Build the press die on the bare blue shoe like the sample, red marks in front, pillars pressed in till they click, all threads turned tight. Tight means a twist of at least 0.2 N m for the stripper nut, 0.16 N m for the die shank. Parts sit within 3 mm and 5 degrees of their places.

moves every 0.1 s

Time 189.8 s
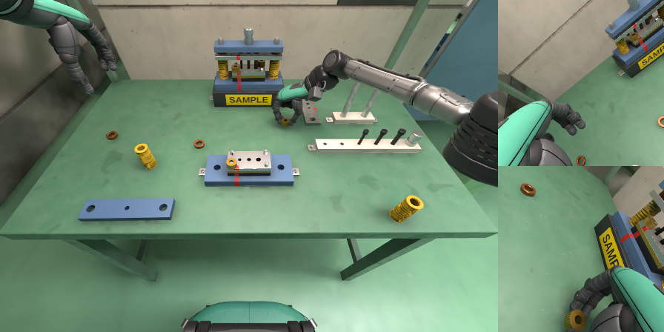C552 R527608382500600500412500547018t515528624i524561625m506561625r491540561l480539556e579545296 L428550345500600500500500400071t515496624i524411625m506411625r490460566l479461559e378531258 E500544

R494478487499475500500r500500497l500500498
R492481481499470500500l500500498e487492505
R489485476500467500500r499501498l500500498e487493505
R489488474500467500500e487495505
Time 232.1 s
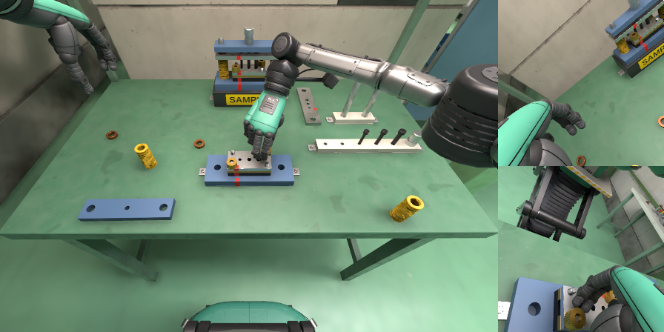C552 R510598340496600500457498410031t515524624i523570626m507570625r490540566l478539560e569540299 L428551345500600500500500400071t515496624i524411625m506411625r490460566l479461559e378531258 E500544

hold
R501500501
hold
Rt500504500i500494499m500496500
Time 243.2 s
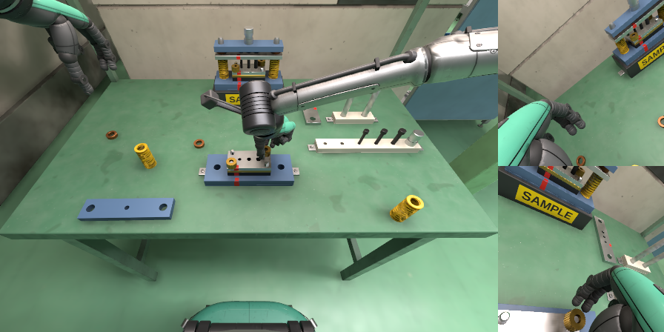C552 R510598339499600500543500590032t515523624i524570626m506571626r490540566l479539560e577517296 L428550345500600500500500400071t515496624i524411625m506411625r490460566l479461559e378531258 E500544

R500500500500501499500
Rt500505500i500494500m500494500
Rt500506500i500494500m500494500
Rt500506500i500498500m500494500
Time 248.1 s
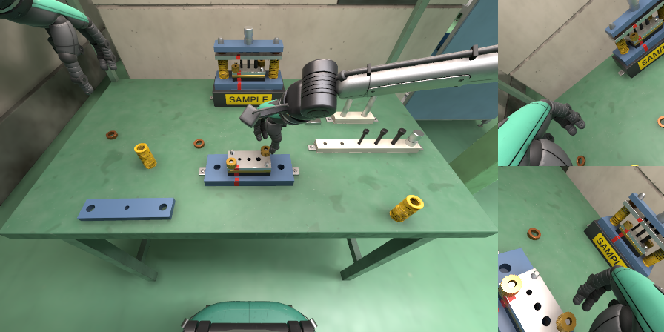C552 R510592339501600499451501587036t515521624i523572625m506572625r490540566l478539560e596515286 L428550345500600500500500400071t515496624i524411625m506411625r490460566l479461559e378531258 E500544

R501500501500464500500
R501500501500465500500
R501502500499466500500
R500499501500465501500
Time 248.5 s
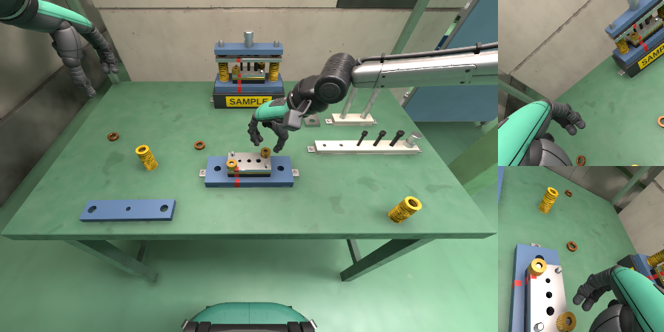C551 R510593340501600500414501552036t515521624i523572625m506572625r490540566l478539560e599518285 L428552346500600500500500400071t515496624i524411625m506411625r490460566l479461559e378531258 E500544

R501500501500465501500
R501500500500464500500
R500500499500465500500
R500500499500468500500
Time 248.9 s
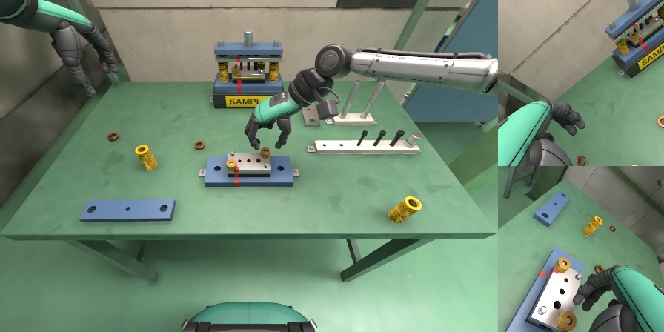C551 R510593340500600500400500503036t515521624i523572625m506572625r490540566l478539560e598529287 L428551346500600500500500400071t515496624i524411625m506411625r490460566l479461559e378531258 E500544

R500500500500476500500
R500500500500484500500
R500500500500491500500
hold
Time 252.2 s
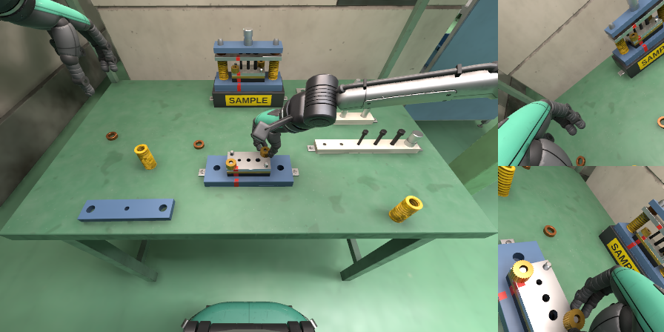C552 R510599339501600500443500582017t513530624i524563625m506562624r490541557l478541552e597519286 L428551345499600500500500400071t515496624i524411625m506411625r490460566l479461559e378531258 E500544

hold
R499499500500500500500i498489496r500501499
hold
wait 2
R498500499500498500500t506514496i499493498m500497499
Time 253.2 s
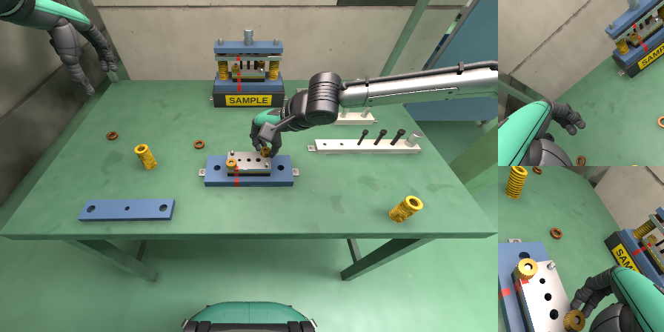C552 R510599339501600500436501577021t513527625i524564625m505563625r490542556l478541551e597519286 L428551345500600500500500400071t515496624i524411625m506411625r490460566l479461559e378531258 E500544

R498499499500494500500t501499500i500503500m500502500
R499499500500496500500t502497500i500504500m500505500r500499502l500499501
Rt502497499m501505500r500499504l500499503
R500500500t502498499l501497504
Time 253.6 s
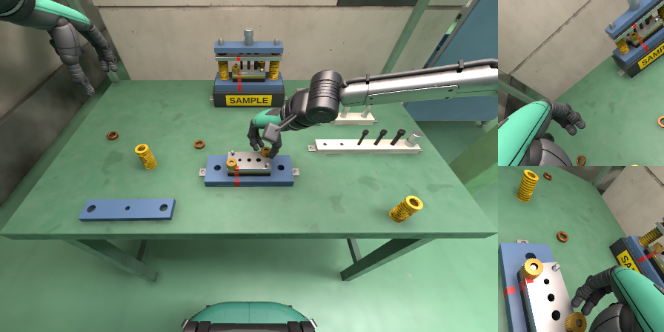C551 R509598339501600500431500573029t514524624i524568625m506567625r490541558l478541552e597519286 L428551345500600500500500400071t515496624i524411625m506411625r490460566l479461559e378531258 E500544

Rt501500500i499501500r500499506l501499505
hold
Rr500499505l500500503
R501500499r500500502
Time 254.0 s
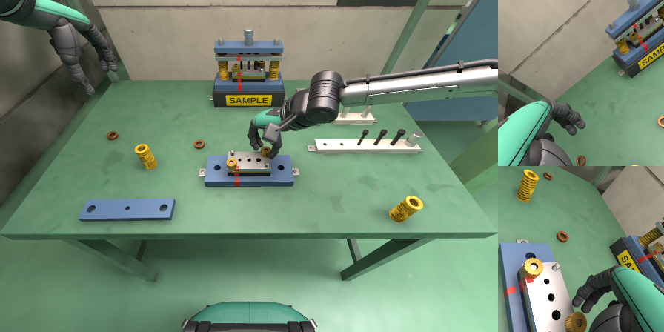C551 R509598339501600500431500573030t515524624i523569625m506569625r490540564l479539557e597519286 L428551345500600500500500400071t515496624i524411625m506411625r490460566l479461559e378531258 E500544

R501501499m500500501r500500502l500500502
hold
hold
hold
R502499501t500505500i500496500m500494500
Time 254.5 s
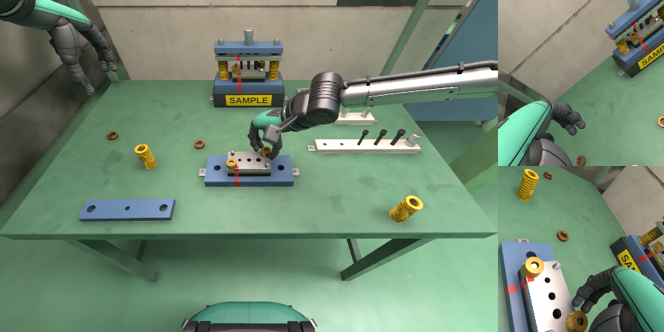C551 R509599339501600500431500573030t515524624i523569625m506569626r490540566l478539559e597519286 L428551345500600500500500400071t515496624i524411625m506411625r490460566l479461559e378531258 E500544

R503498501500500501500
Rt500505500i500495500m500494500
R501500500499501500500t500505500i500495500m500494500
Rt500500499i500495500m500499499
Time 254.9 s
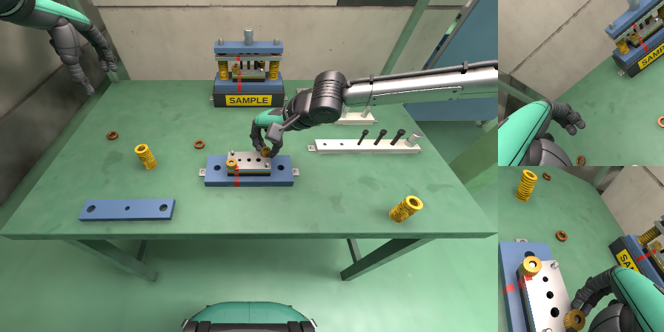C551 R510598339500600500432500573021t515528625i524564626m506564626r490540566l478539559e598520286 L428551345500600500500500400071t515496624i524411625m506411625r490460566l479461559e378531258 E500544

R500500500500502500500t500507498i500497499m500495498
Rt502521493i499492497m499489495r500500497l501500498
R501500499500504500500t503531488i498487495m499485493
R501499499500510500500t504530488m499485493r500500497l501500497
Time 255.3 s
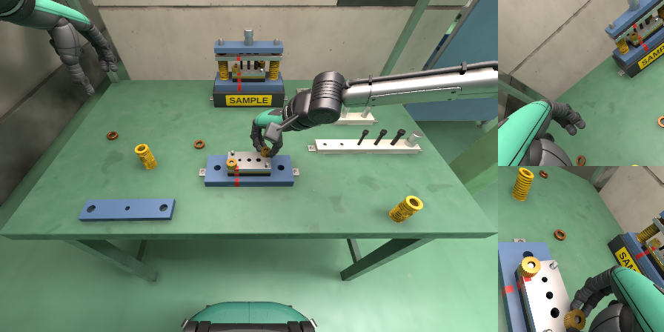C552 R510599339500600500434500575018t514530624i524563625m506563626r490540564l479539558e598520286 L428551345500600500500500400071t515496624i524411625m506411625r490460566l479461559e378531258 E500544

R500499499500515500500t505532487i497486495m499483492r500500497e495499503
R499499500500517500500t506532486i497485494m499482491r500500497l501500498
R499499500500518500500r500500497l500500498
R499499500500518500500i497484494m501484492r500500497l500500498
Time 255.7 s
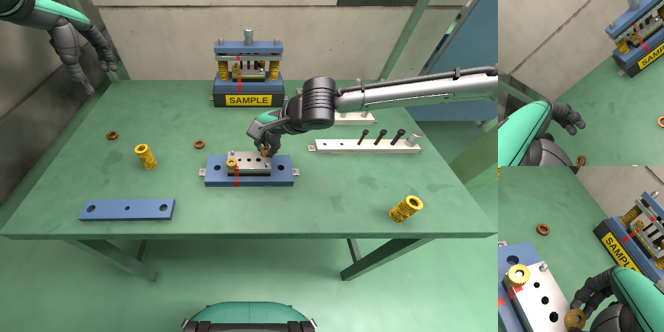C552 R510599339500600499454500589016t511531623i524562625m504561625r490540561l479539555e596520287 L428551345500600500500500400071t515496624i524411625m506411625r490460566l479461559e378531258 E500544

R499499500500518500500
R499499500500519500500t510532486i497485494r500501497l500501498e488498507
R499499499500519500500
R499499499500518500500
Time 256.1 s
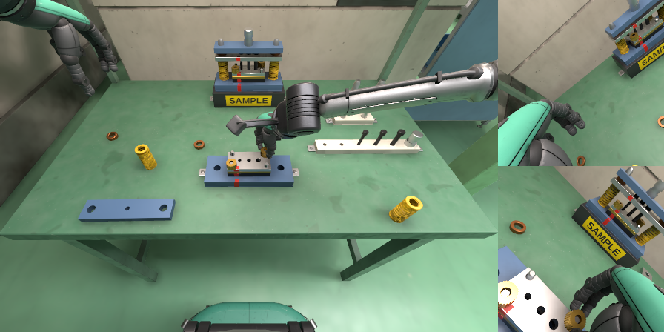C551 R510599339500600500480500598016t510531623i524561624m506563625r490541558l479540552e592520290 L428551345500600500500500400071t515496624i524411625m506411625r490460566l479461559e378531258 E500544

R499499499500518500500t513532486r499501499l500501499
R499499499500518500500
R499499500500517500500t515532486m499480491r500501499l500501499
R500499500500512499500
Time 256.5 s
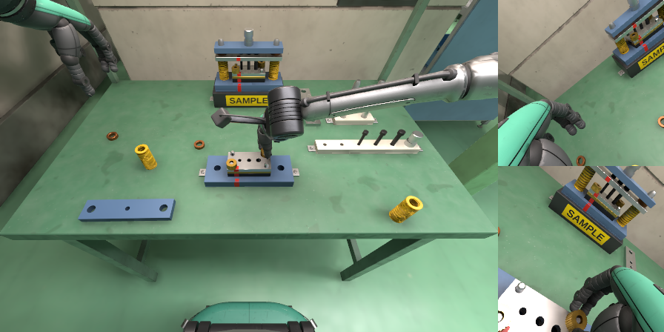C551 R509599339499600500505500600016t508532623i525560624m508564626r490541557l478541551e587521292 L428551345500600500500500400071t515496624i524411625m506411625r490460566l479461559e378531258 E500544

R500499499499506499500t518532485m498479490r500502499
R500499499499503500500
Rt520533485m496478489
hold
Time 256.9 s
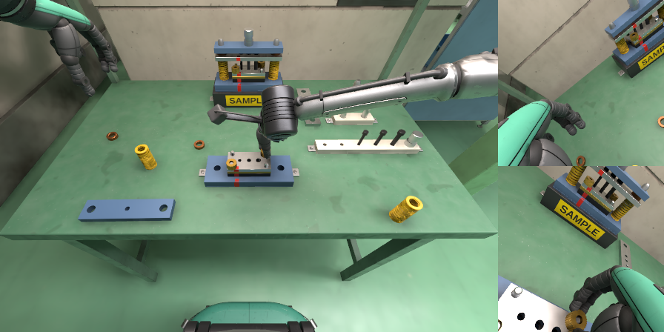C551 R509599339500600500510500600016t508532623i525560624m510564626r490543556l478542551e586522293 L428551345500600500500500400071t515496624i524411625m506411625r490460566l479461559e378531258 E500544

hold
R500499499500500500500t516526490i497490496m495482491
R499498500t505509498i499496499m497494498
Rt498500500i500499500m500501500
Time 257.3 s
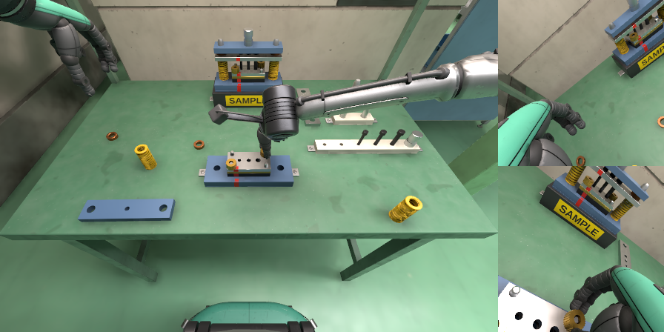C551 R510599339500600500510500600017t509530624i525561624m510564626r490543556l478542551e586522293 L428551345499600500500500400071t515496624i524411625m506411625r490460566l479461559e378531258 E500544

Rt499499500i501500500m501502500
R499497499t500499500i500501500m501502500
R500495499t501499500i500502500m500502500
R500486500t502495500i500506500m500505500r500499501l500499501e500489498
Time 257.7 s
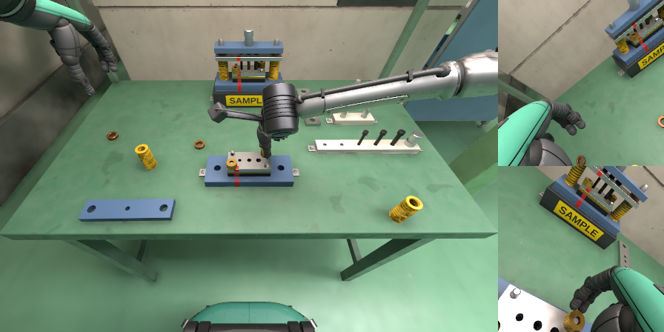C551 R510598339500600500510500600022t508528624i525563625m511567626r490543556l478542551e586521293 L428551345500600500500500400071t515496624i524411625m506411625r490460566l479461559e378531258 E500544

R502476501t504494500i499508500m498505499r500499502
R515469509500499500500t505496500i499505500m497503499r500498506l501498505
R531469518m496500500r500499504l501499504
R545475525500498500500t503500500r500499507l501498504
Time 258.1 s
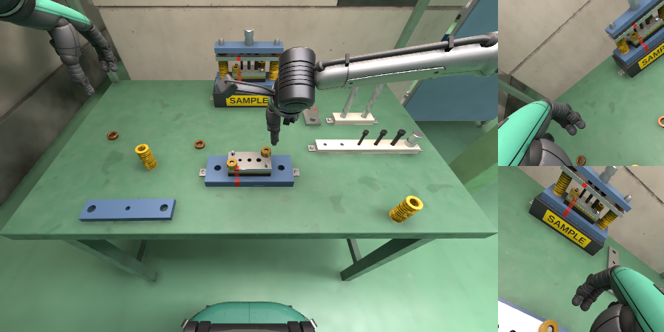C551 R516586343500600500509500600032t513523624i524570625m508571625r490541561l479539555e593516289 L428551345500600500500500400071t515496624i524411625m506411625r490460566l479461559e378531258 E500544

R553482529i499500501r500499505l501499503e532499478
R556486532500498500500t501500501r500499503e528500477
R555486532r500500502e523501480
R555487531500499500500l500500501e520504482
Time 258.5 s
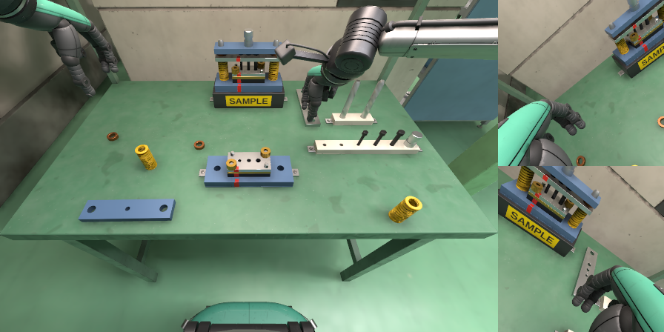C551 R536580355500600500506500600032t514523624i524570626m507571626r490540565l479538558e604516279 L428551346500600500500500400071t515496624i524411625m506411625r490460566l479461559e378531258 E500544

R555486531500498500500e515504486
R556486531e510503490
R555486531500498499500l500501501
R555487531
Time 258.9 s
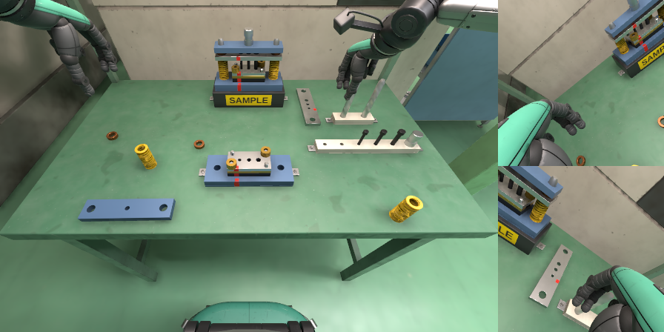C552 R562573370500600499504501600032t514523625i524570626m507571626r490540566l479539559e609517275 L428551345500600500500500400071t515496624i524411625m506411625r490460566l479461559e378531258 E500544

R555486532501498500500
R555487531501498500500
R553490530e490502512
R545499525500499499500
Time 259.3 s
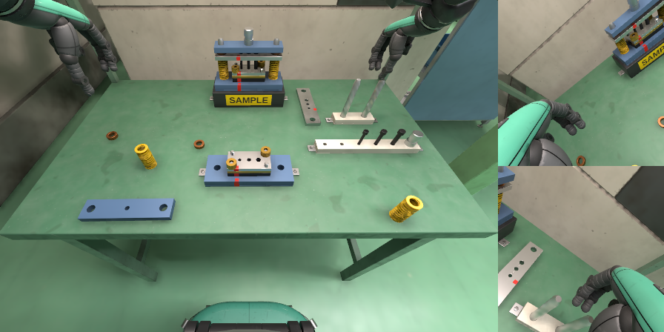C552 R585568384499600499501501600032t514523625i524570626m507571626r490540566l479539560e607519278 L428551345500600500500500400071t515496624i524411625m506411625r490460566l479461559e378531258 E500544

R535508520500498499500
R520515511
R507515504
R500509500
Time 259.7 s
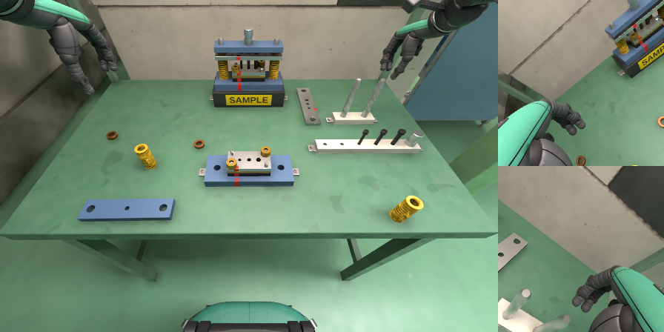C552 R595572390500600499500501600032t514523625i524570626m507571626r490540566l479539560e604523281 L428551345500600500500500400071t515496624i524411625m506411625r490460566l479461559e378531258 E500544

hold
hold
hold
hold
hold
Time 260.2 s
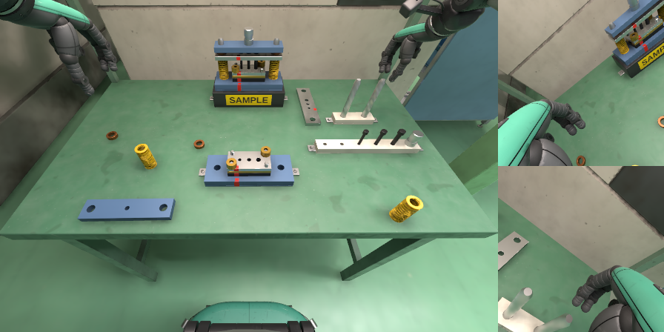C552 R595573390500600499500501600032t514523625i524570626m507571626r490540566l479539560e604523281 L428551345500600500500500400071t515496624i524411625m506411625r490460566l479461559e378531258 E500544

R499501501501500500500
R498505503
R499515503
R499525501
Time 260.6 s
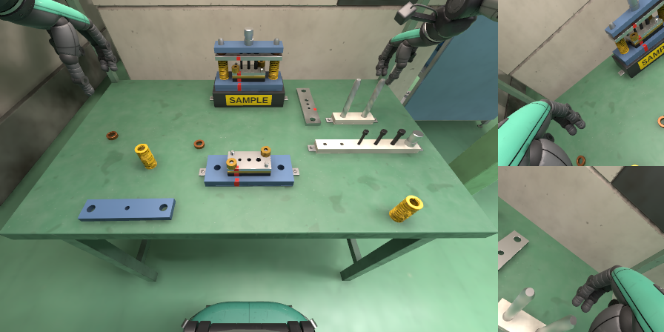C552 R595578391500600500500500600032t514523625i524570626m507571626r490540566l479539560e604525282 L428551345500600500500500400071t515496624i524411625m506411625r490460566l479461559e378531258 E500544

R500527500
R500522500
R500512500
hold
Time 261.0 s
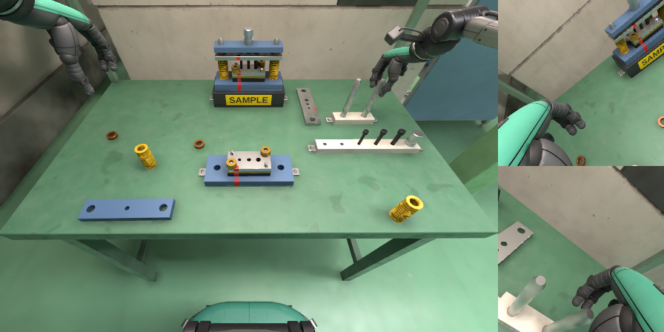C552 R595586391500600500500500600032t514523625i524570626m507571626r490540566l479539560e603529282 L428551345500600500500500400071t515496624i524411625m506411625r490460566l479461559e378531258 E500544

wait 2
R500500500
Rt501506500i500494500m500494500
hold
Rt500506500i500493500m500494500
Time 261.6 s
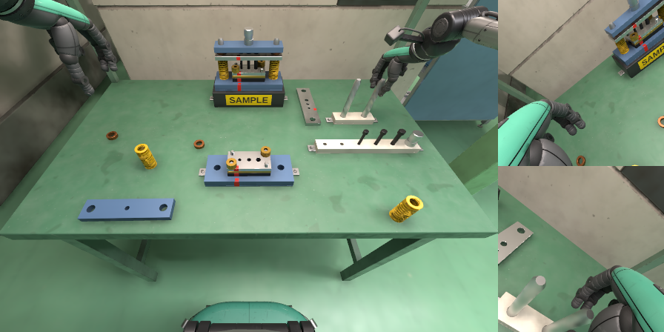C552 R595586391500600500500500600026t515526625i524567626m507567626r490540566l479539560e603529282 L428551345500600500500500400071t515496624i524411625m506411625r490460566l479461559e378531258 E500544

Rt500505500i500493500m500494500
Rt500505500i500494500m500494500
Rt500505500i500493500m500494500
Rt500501499i500498499m500494499
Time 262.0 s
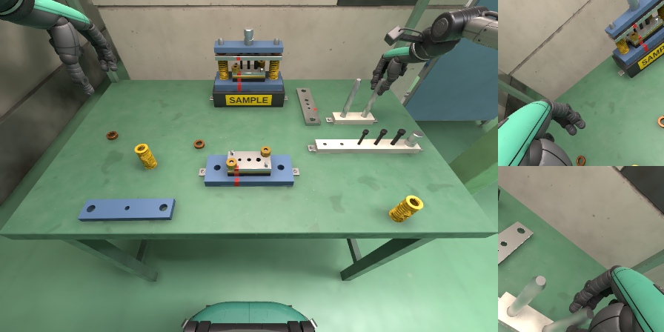C552 R595586391500600500500500600013t515532625i524559626m507560626r490540566l479539560e603529283 L428551345500600500500500400071t515496624i524411625m506411625r490460566l479461559e378531258 E500544

Rt500504499i500497499m500498499
Rt501512497i499494498m499496498r500500499l500500499
Rt502520494i498491497m499494496r500500497l500500497
Rt502520493i498490496m499492496l501500497
